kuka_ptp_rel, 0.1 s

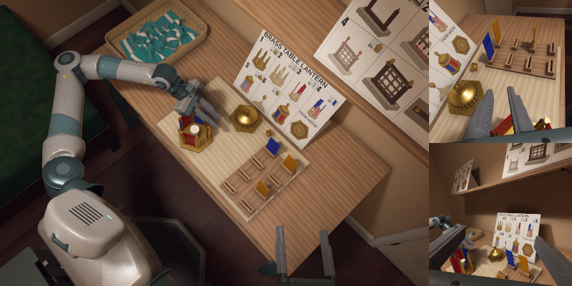R joints 23 33 41 137 -81 88 16, 471 -319 1198, 66 74 -7, 68 -64 -36, 128. L joints 70 60 -69 120 -90 53 -11, 587 166 982, 30 -65 -70, -91 -40 -1, 26. Torso joints 682. Base. Camera 212 -248 2166, 25 27 -93, 75 -67 0

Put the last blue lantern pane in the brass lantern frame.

L: PTP_REL {A1 1.76, A2 -3.71, A3 -1.02, A4 -2.86, A5 0.78, A6 2.03, A7 -1.34}
